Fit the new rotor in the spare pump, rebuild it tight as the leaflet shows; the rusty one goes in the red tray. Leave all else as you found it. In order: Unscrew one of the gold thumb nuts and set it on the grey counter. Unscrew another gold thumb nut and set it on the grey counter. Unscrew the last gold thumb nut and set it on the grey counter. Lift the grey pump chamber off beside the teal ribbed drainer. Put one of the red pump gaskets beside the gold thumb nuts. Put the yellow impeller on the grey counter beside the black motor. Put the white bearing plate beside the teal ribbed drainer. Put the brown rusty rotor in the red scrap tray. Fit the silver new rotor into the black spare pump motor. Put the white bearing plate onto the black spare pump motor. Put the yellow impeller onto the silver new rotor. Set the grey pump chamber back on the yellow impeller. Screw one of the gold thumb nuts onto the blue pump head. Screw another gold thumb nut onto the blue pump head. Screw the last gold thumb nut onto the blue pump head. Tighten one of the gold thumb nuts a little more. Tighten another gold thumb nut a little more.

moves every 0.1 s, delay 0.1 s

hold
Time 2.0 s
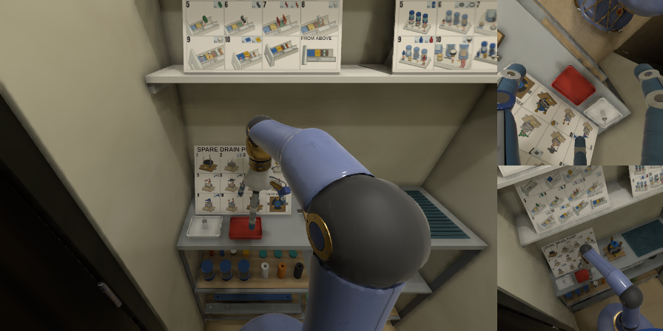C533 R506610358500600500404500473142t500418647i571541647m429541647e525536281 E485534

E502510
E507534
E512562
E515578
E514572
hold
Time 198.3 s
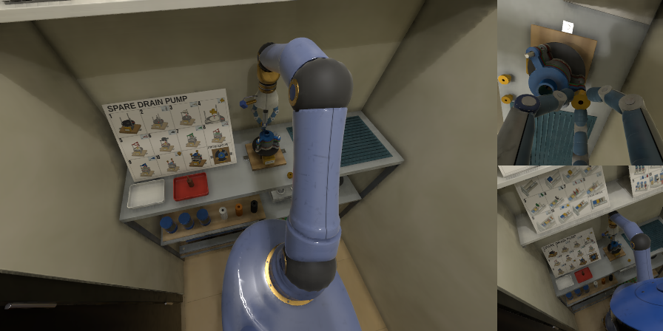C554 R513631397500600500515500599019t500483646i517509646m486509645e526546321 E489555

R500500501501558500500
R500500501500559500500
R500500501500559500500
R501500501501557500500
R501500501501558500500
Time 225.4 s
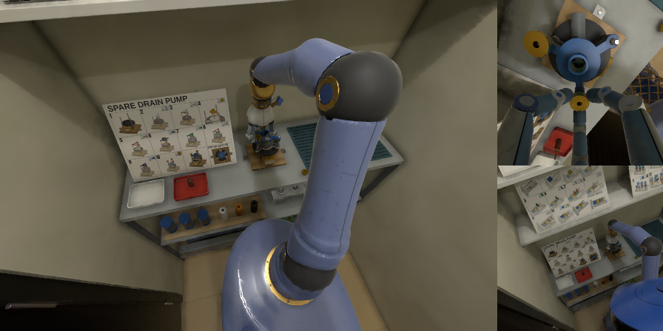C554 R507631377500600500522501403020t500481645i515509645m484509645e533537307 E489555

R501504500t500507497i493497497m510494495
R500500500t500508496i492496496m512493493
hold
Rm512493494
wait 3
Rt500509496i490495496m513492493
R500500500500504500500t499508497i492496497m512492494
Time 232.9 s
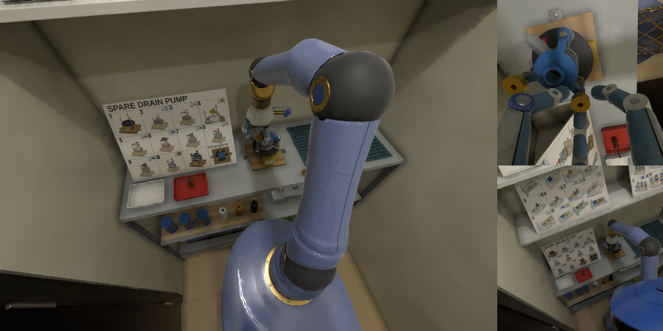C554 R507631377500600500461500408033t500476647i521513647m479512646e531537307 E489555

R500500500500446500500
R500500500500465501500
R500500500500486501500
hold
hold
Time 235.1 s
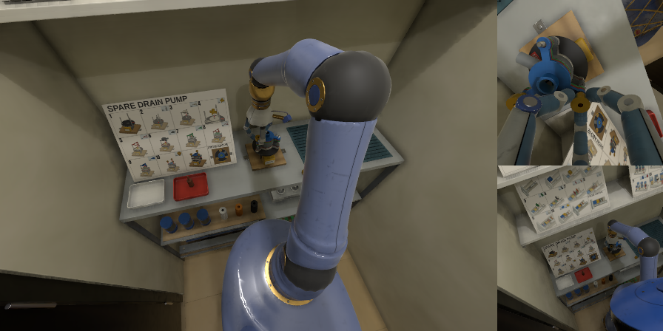C554 R507632377500600500420500440019t500483646i516508646m485510646e529537307 E489555

R500499501500558500500
R500499501500557500500
R500499501500558500500
R500499501500558500500
R501499501500558500500
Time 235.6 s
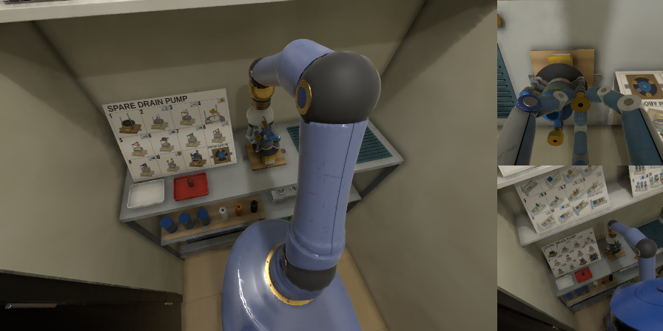C554 R507632377500600500408500539019t500483646i516508646m485510646e526537306 E489555

R501499501500557500500
R501499501500557500500m514488491
R501499501500558500500
R501499501501559500500
R502498501501557500500
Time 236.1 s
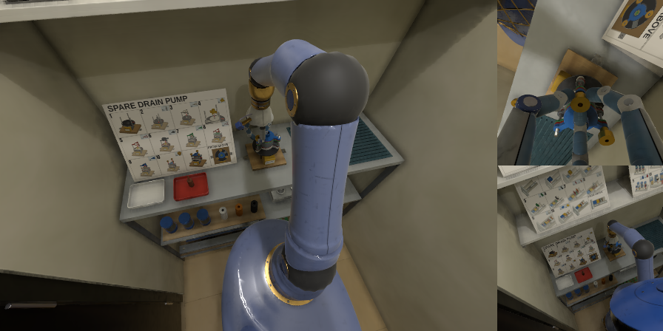C554 R507632377500600500487500599019t500483646i516508646m484509646e522537305 E489555

R502498501500558500500i484495492
R502499501500558500500
R502499500500559499500
R502498500501558500500
R502498500501558500500
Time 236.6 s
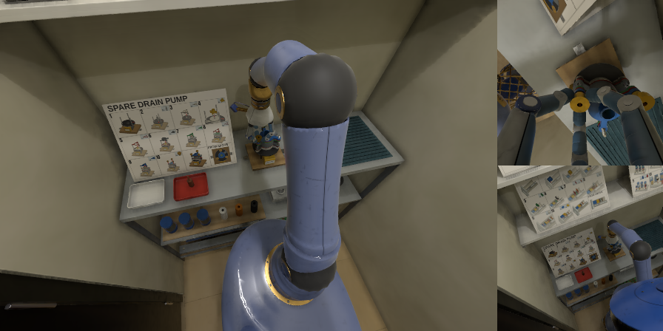C554 R507632377500600500579500562019t500483646i515508646m484508646e519537304 E489555

R502498499501558500500
R502498500500558500500
R501498499500558500500
R501498499500558500500
R501498499500558500500
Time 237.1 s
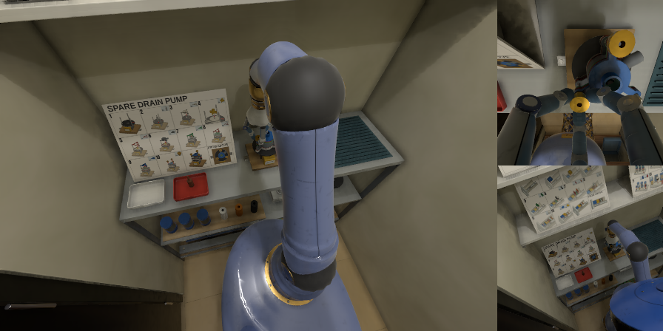C554 R507632377499600500593501463019t500483646i515509646m483508646e515537303 E489555

R501498499500558500500
R501498500500554499500
R500498500500535499500m516491491
R500498500500515500500
hold
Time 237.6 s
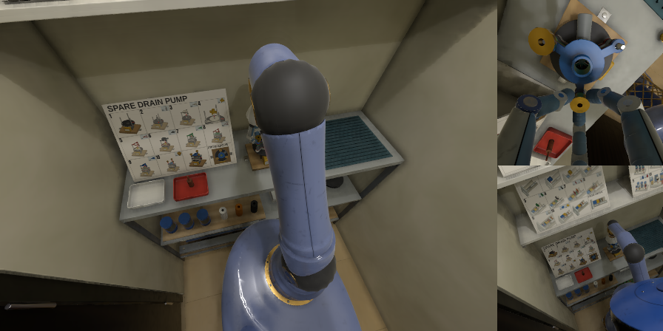C554 R507632377500600500527500404019t500483646i514509646m483508646e511538303 E489555

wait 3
R500496499t500512494i486493493m517490490
hold
R500496499
hold
hold
R500497499t500506497i493496496m509495496
R500497499500496500500t500499500i499500500m501500500
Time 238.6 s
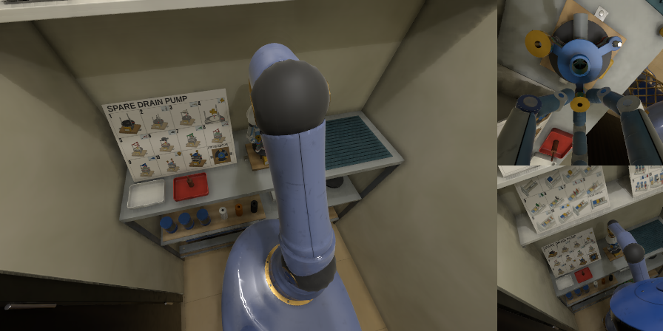C554 R507632377500600500525500403019t500483646i514509646m483509646e511538303 E489555

R500497499500477500500i501501500m499500500
R500498499500456500500t500499500i501501500m499501500
R501499499500445500500t500499499i502501499m498501499
R501500500500442499500t500498499m498502499
R500500500500442499500t500495500i505502500m496503500
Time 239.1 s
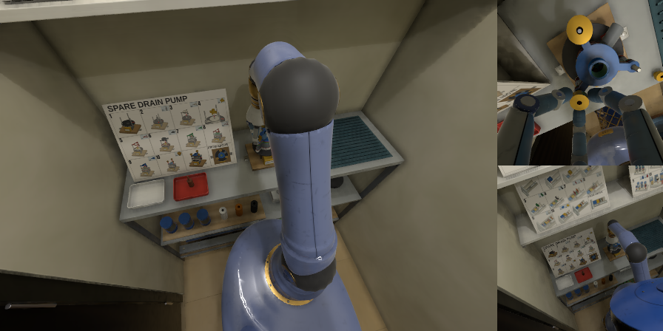C554 R507631377500600500577500436024t500480647i516511646m481510647e513537303 E489555

R499500500499442500500t500495500m498502500
R500500500499442500500t500497500
R501500500499442500500m500501500
R501500500500442500500
R500500500500443500500
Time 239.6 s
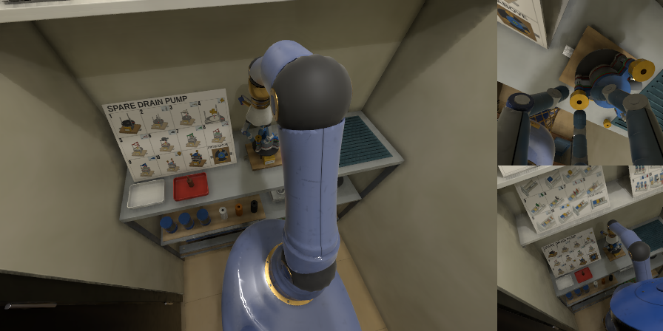C554 R507631377500600500594500535033t500475646i521512647m479512646e517537304 E489555

R500500500499443500500
R500500500499443500500
R500500500499442500500
R500500500500442500500
R500500500500443500500
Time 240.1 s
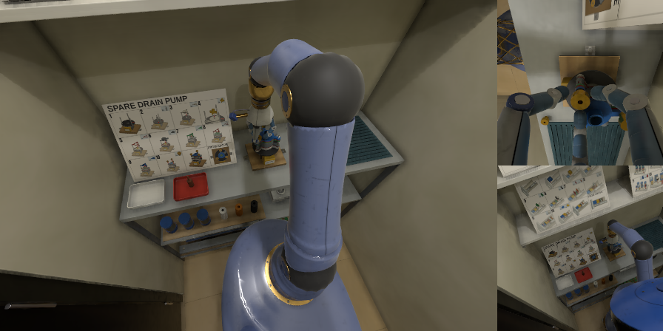C554 R507631377500600500517500599033t500475646i521512647m479512646e521536304 E489555

R500500500500443500500
R500500500499443500500
R500500500499441500500
R500500500500442500500
R500500500500442500500
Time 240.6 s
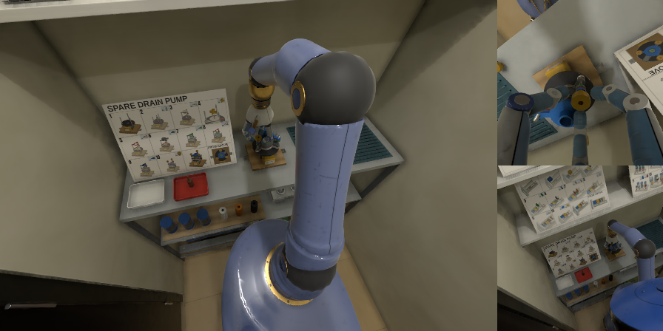C554 R507631377500600500423500564033t500475646i521512647m479512646e524536305 E489555

R500499500500443500500
R500499500500442500500
R500500499500442500500
R500500499500443500500
R500500500500442500500
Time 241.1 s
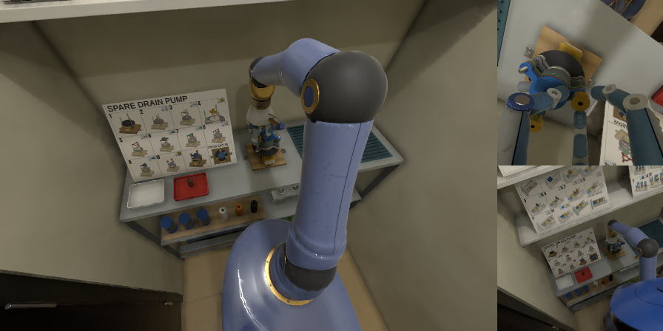C554 R507631377500600500406500467033t500475646i521512647m479512646e528537306 E489555

R501500501500442500500
R501500500500442500500
R500499500500443500500
R500499500500443500500
R500500500500446500500
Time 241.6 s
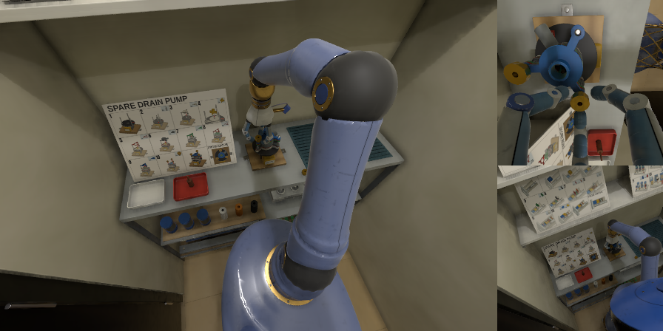C554 R507631377500600500480500402033t500475646i521512647m479512646e532537307 E489555

R500500500500465500500
R500500499500486500500e498499498
hold
hold
Rt500502500i498498500m502499500
